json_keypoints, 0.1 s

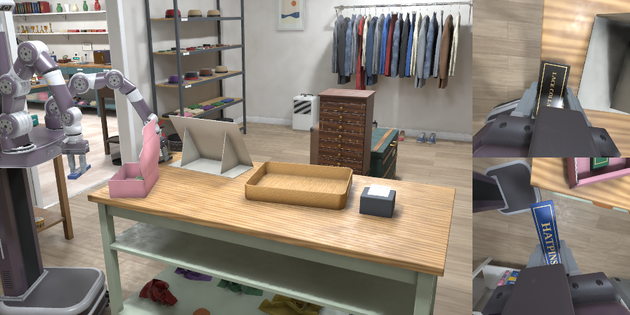R 318 -226 944, -1 0 -100, 100 -1 -1, 33. L 510 384 808, 14 24 -96, 87 -49 0, 53. Base. Camera 1098 -1895 1514, -8 95 -30, 100 7 -2
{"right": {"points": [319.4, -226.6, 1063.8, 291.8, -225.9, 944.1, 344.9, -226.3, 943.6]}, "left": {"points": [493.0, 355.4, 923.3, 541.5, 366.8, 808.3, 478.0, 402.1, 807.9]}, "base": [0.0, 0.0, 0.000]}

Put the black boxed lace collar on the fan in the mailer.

{"right": {"points": [319.1, -227.0, 1064.0, 308.1, -226.2, 944.1, 328.1, -226.3, 943.9]}, "left": {"points": [489.7, 350.1, 944.4, 533.7, 363.7, 829.2, 478.8, 394.3, 829.0]}}
